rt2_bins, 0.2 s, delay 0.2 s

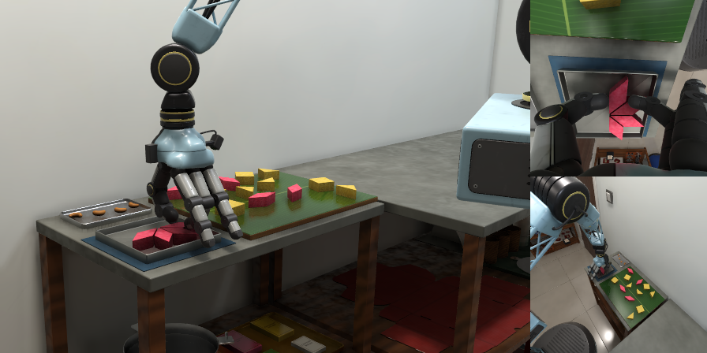R 671 -30 810, -3 1 -100, -93 37 3, 29, tips 0 -27 158, 30 112 167, 0 25 161, -30 111 167. Camera 99 906 1174, 39 -89 -24, -91 -41 2

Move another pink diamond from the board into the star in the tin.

0 128 127 137 128 128 128 204 128 128 128 128 129 128 128 128 127 128 129 128
